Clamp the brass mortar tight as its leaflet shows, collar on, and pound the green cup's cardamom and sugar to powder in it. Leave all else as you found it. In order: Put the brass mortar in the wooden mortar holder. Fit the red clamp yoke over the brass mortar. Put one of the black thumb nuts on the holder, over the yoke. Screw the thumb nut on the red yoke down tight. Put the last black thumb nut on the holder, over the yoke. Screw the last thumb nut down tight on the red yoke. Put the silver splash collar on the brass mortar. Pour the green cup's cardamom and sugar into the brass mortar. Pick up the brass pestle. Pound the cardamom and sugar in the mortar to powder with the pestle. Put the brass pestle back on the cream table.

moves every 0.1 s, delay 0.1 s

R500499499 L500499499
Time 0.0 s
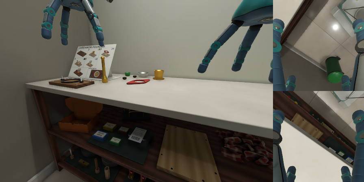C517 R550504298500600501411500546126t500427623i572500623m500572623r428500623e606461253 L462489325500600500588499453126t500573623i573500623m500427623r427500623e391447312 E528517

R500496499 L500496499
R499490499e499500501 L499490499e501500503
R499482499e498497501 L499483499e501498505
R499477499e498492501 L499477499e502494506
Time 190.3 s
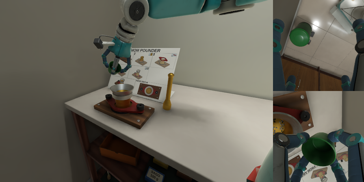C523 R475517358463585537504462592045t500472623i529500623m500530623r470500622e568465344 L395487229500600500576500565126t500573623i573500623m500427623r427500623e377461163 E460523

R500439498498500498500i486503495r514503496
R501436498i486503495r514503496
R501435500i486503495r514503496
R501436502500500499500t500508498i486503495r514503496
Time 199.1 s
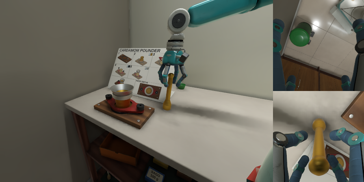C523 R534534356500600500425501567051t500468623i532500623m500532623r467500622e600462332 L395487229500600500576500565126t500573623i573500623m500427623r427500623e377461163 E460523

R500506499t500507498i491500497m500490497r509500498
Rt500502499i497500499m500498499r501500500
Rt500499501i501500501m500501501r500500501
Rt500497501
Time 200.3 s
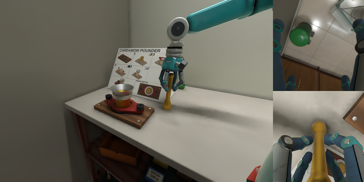C523 R534539355500600500425500567027t500480623i520500623m500520623r478500623e599464333 L395487229500600500576500565126t500573623i573500623m500427623r427500623e377461163 E460523

Rt500505500i494500500m500494500r505500500
Rt500505500i494500500m500494500r505500500
R501499500t500505500i498500499m500499499r505500500
Rt500500499i499500499r505500500
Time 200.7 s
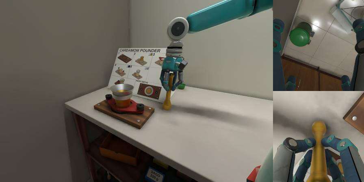C523 R534539355500600500425500567017t500485623i515500624m500516624r483500623e599464333 L395487229500600500576500565126t500573623i573500623m500427623r427500623e377461163 E460523

Rt500502499i495500498m500495498r502500499
Rt500514492i477500488m500477488r519500489
Rt500523485i466500475m500466476r530500477
Rt500524484i466500473m500465474r532500475
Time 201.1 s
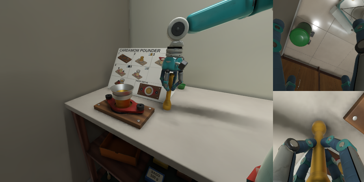C523 R534539356500600500425500567014t500487623i514500624m500514623r486500623e599464333 L395487229500600500576500565126t500573623i573500623m500427623r427500623e377461163 E460523

R500497499i467500474r531500476
R498489499m500467475
R494478499500499500500t500524483i465500472m500465472r532500474
R481467498501495501500t500527480i462500467m500462467r535500469
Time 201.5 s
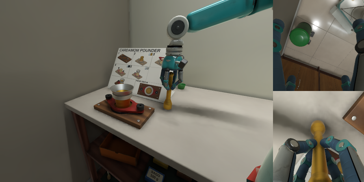C523 R534538355500600500425501567012t500488623i513500623m500513623r487500623e599464333 L395487229500600500576500565126t500573623i573500623m500427623r427500623e377461163 E460523

R467459496501492501500t500529477i460500462m500460462r538500465
R458457495500490500500t500530476i459500460m500459460r539500463e470494515
R455457495500490500500
R457459495500490500500
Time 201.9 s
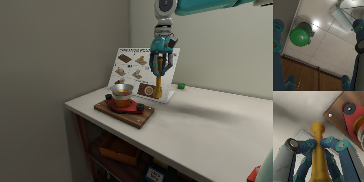C523 R521523354500600500419500558012t500488622i513500623m500513623r487500622e591462337 L395487229500600500576500565126t500573623i573500623m500427623r427500623e377461163 E460523

R462463495500491500500
R472473496500493500500
R482481497500495500500
R492489498
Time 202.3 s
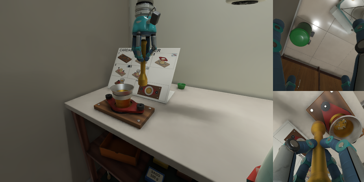C523 R504508352500600500411500546012t500488622i513500623m500513623r487500622e577460342 L395487229500600500576500565126t500573623i573500623m500427623r427500623e377460163 E460523

hold
hold
R491497499
R479498498500500501500
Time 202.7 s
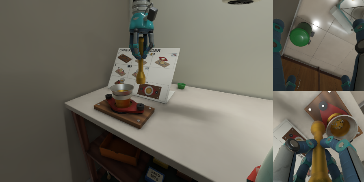C523 R502507352500600499411501545012t500488622i513500623m500513623r487500622e574459342 L395487229500600500576500565126t500573623i573500623m500427623r427500623e377460163 E460523

R465499498
R458502499500500501500
R466515498
R482530498500500501500e485513502
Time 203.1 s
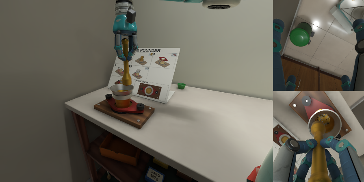C523 R487509351499600499411500545012t500488622i513500623m500513623r487500622e561461344 L395487229500600500576500565126t500573623i573500623m500427623r427500623e377460163 E460523

R495539499e496516502
R500539499e500518502
R500530498e500516502
R501520498e500511501
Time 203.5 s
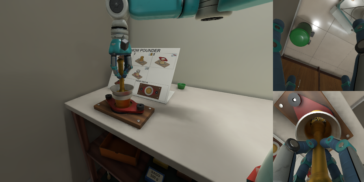C523 R483527351499600499411499545012t500488622i513500623m500513623r487500622e556469345 L395487229500600500576500565126t500573623i573500623m500427623r427500623e377461163 E460523

R501508499e500503501
R502500499
R501484500
R501471500
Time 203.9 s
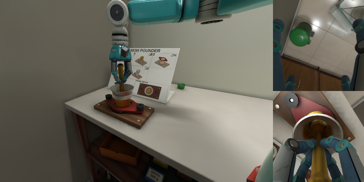C523 R483529351498600499411499545012t500488622i513500623m500513623r487500622e556471345 L395487229500600500576500565126t500573623i573500623m500427623r427500623e377461163 E460523

R501489499
R501519497
R501522499499500500500
R500503500
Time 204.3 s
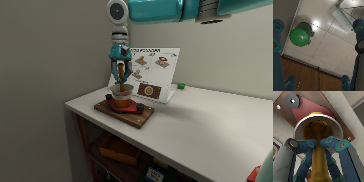C523 R483529351499600499411499545012t500488622i513500623m500513623r487500622e556471346 L395487229500600501576500565126t500573623i573500623m500427623r427500623e377461164 E460523

R501484499
R501471500
R500489500
R501519498
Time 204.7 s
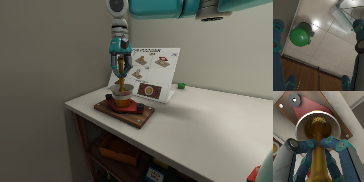C523 R483523351498600498411499545012t500488622i513500623m500513623r487500622e557469345 L395487229500600500576500565126t500573623i573500623m500427623r427500623e377461163 E460523

R501522499
R500503500
R501484499e501489499
R501471500
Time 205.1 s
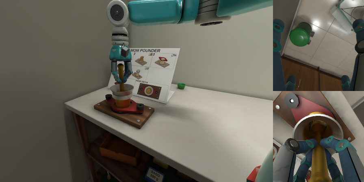C523 R483529351498600498411499545012t500488622i513500623m500513623r487500622e556472346 L395487229500600501576500565126t500573623i573500623m500427623r427500623e377461164 E460523

R500489500
R501520498
R501522499
R500502500
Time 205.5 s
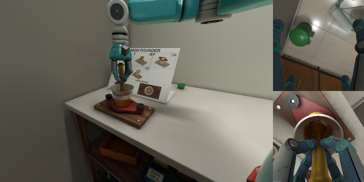C523 R483529351498600498411499545012t500488622i513500623m500513623r487500622e556471345 L395487229500600500576500565126t500573623i573500623m500427623r427500623e377460164 E460523

R501484499
R500471500
R500489499
R501519498
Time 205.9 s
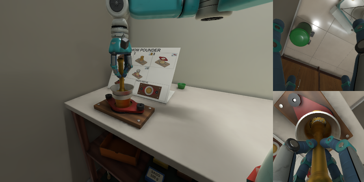C523 R483524351499600498411500545012t500488622i513500623m500513623r487500622e557469345 L395487229500600500576500565126t500573623i573500623m500427623r427500623e377460163 E460523

R501522499
R500502500
R501484499
R500471500
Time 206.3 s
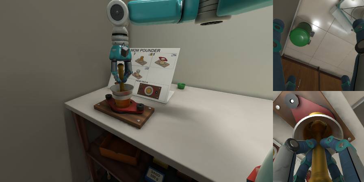C523 R484529351499600498411500545012t500488622i513500623m500513623r487500622e556471346 L395487229500600500576500565126t500573623i573500623m500427623r427500623e377460164 E460523

R500489500e499495500
R501520498e499508501
R501522499e499508501
R501503500
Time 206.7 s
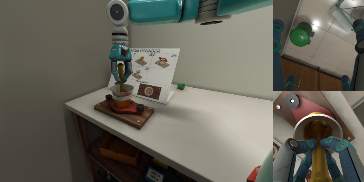C523 R483530351498600498411499545012t500488622i513500623m500513623r487500622e556471346 L395487229500600500576500565126t500573623i573500623m500427623r427500623e377460163 E460523

R501484500
R501471500
R500489499
R500519498
